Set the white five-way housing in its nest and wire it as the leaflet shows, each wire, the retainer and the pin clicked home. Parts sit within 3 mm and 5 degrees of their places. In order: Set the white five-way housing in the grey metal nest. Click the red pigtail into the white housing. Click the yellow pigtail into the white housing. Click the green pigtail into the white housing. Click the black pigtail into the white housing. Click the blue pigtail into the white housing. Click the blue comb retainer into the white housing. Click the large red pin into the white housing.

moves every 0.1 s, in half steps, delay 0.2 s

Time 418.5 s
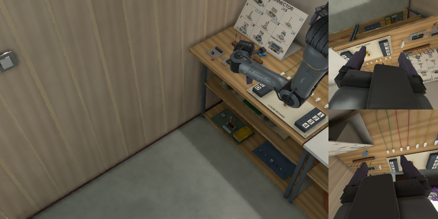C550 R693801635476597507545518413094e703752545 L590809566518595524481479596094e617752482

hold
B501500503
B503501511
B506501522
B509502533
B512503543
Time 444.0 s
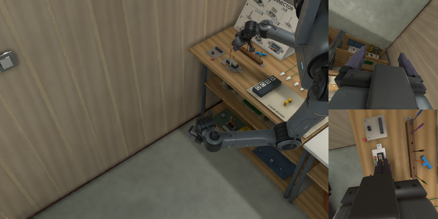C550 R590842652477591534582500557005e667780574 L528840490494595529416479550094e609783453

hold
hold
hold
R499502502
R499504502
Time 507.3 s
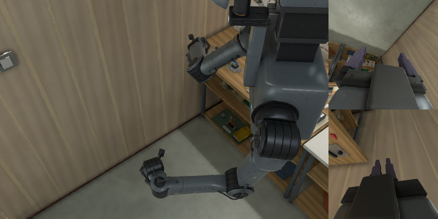C550 R526845636476585546423512437017e531763529 L475840441494595529416479550094e556783405

R541516510528432460500
R538514511528432460503
R537512510528434460500
R538512511529434458505
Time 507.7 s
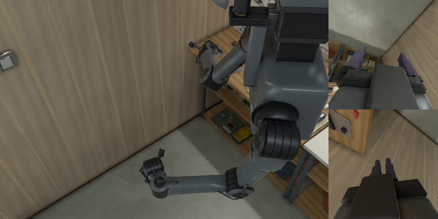C550 R536849639475582551482548414017e549776525 L475840441494595529416479550094e556783405

R537514510529434456500
R537514510529434456500
R537512508527436456500
R537512508528438454504
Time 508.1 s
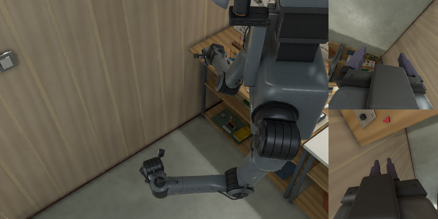C550 R545852642474579556542561433022e567783524 L475840441494595529416479550094e556783405

R537514510530438452500
R540514511530438452500
R545516511528438452500
R544516513526440451500
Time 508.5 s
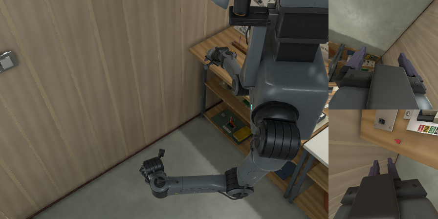C550 R553855644474575561585547478026e585785527 L475840441494595529416479550094e556783405

R544520515526446453500
R538524519524452459500
R522530525516468471500
R505528526508484486500
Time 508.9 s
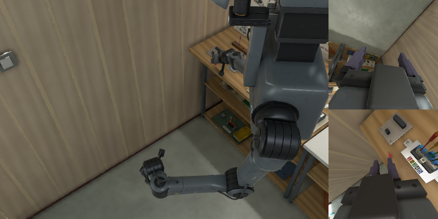C550 R563859647474572564596512526026e601782533 L475840441494595529416479550094e556783405

R496516515504494495500
R499506504501498498500
hold
hold
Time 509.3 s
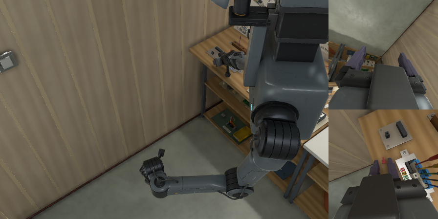C550 R564864651473570566593500538026e601781539 L475840441494595529416479550094e556783405

R495506509
R492514514
R491516518
R491514516500500500474
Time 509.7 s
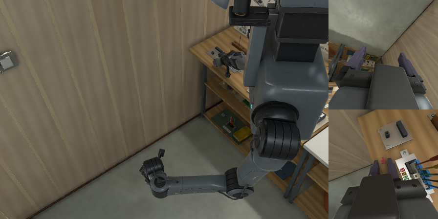C550 R564865652473571565592500538026e600780541 L475840441494595529416479550094e556783405

hold
R499502502
hold
hold
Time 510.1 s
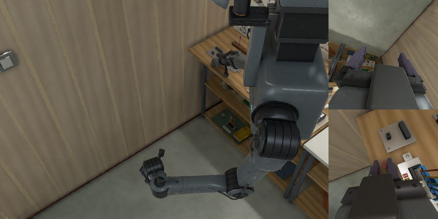C550 R562868655473571565592500538024e597779546 L475840441494595529416479550094e556783405

hold
R500496500
R502482499
R505468497501498496500
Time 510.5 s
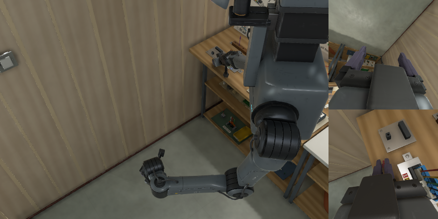C550 R562868655473571565592500538011e597779546 L475840441494595529416479550094e556783405

R508470494502490480500
R512476495505482460500
R516484494505474447500
R519488493502470442500
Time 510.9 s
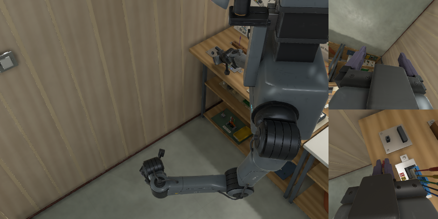C550 R564862654478573565590489543011e602779542 L475840441494595529416479550094e556783405

R519490493500470440500
R519490491497470439500
R519492491494468440500
R519494493490468441500
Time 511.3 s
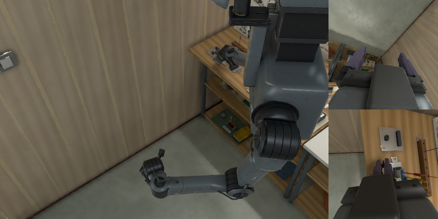C550 R568859652497577563564453561011e609776547 L475840441494595529416479550094e556783405

R519494493485468442500
R519492491483468443500
R519494491480468445500
R518494488478468446500
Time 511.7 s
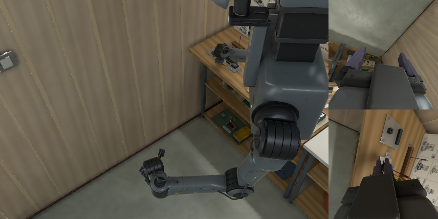C550 R572858651515579559527439575011e611772554 L475840441494595529416479550094e556783405

R517492490474468447500
R520492489470468446500
R520494489467470449500
R522496490466470451500
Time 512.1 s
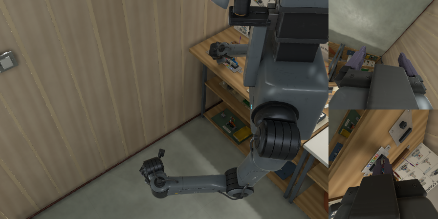C550 R577856648538577551476454586011e608765565 L475840441494595529416479550094e556783405

R523500492466472457500
R523506494469478464500
R519514499479488477500
R515518504493496490500
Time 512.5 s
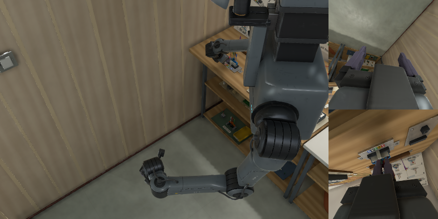C550 R582855646554572543446491584011e601763570 L475840441494595529416479550094e556783405

R510514503499498498500
hold
hold
hold
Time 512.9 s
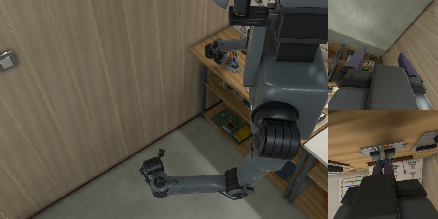C550 R584858646558571540443500582011e598763571 L475840441494595529416479550094e556783405

hold
R498504499
R498508499
R498508499
R498508499
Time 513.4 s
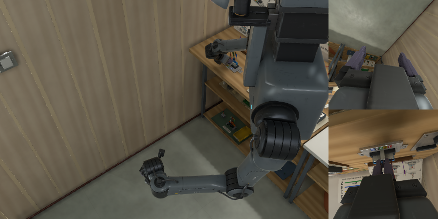C550 R584859646558571540443500582011e597763571 L475840441494595529416479550094e556783405

R500508500
R500508500
hold
hold
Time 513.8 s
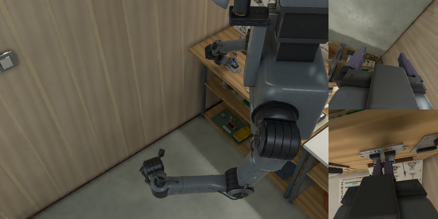C550 R584860646558571540443500582011e596764571 L475840441494595529416479550094e556783405

hold
R499510498
R499516496498500501500
R500520494496500501500
R500524492495498503500
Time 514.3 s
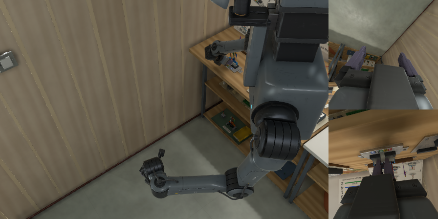C550 R584861646559570541443500582011e595764570 L475840441494595529416479550094e556783405

R501522490495498503500
R499522489
hold
hold
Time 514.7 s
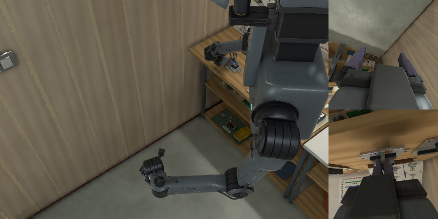C550 R584862646559570540443502582011e592764570 L475840441494595530416479550094e556783404

hold
R499522487
hold
R500512492
R499500496499498504500
R499496498
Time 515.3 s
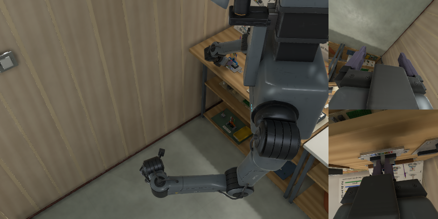C550 R584862646560570540443502582011e591764570 L475840442494595530416479550094e556783405

R499494502501500502500
R499494502
hold
hold
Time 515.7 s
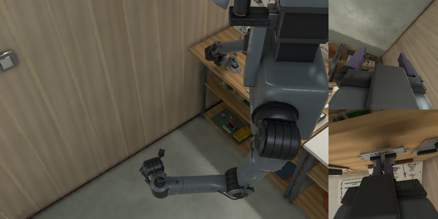C550 R584862646558571541442500582011e595764570 L475840441494595529416479550094e556783405

R500502500
R500506500500500500513
hold
hold
hold
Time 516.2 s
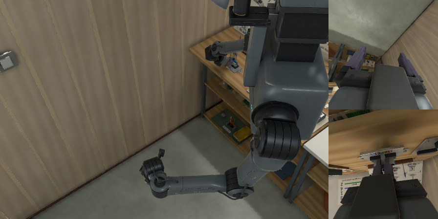C550 R584862646558571541442500582011e594764570 L475840441494595529416479550094e556783405

R498498499
R486484490
R474468482497500503528
R464450473493500510500
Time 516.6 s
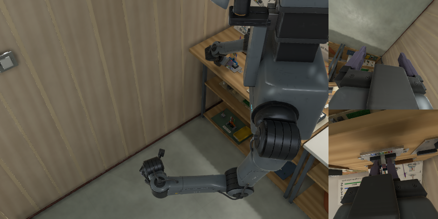C550 R584862646558571541442500582024e594764570 L475840441494595529416479550094e556783405

R458436471489502516533
R458428471487502517500
R458430473487500517500
R467446478490500512500
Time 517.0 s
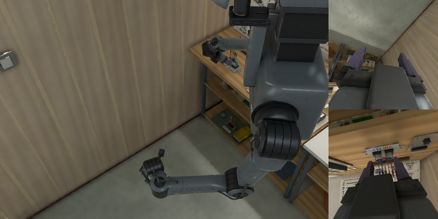C550 R575849640551578536443500582071e605766565 L475840441494595529416479550094e556783405

R478462483494500507500
R488480490
hold
hold
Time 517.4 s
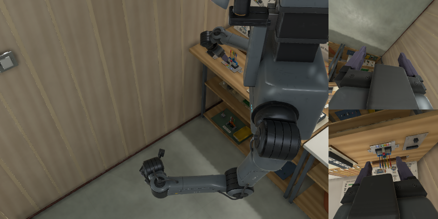C550 R569839636545584531442500582071e605770560 L475840441494595529416479550094e556783405

hold
hold
hold
hold
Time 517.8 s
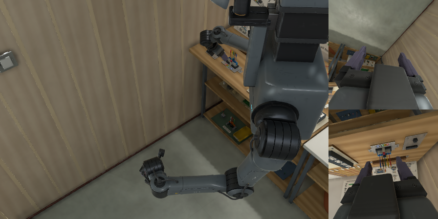C550 R569838635545584531442501582071e605770559 L475840441494595529416479550094e556783405

hold
hold
hold
hold
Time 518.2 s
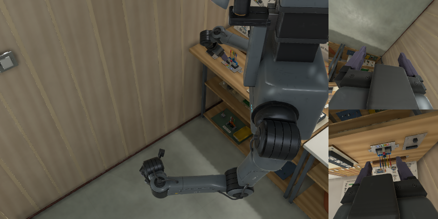C550 R568838635545584531442501582071e605770559 L475840441494595529416479550094e556783405

done
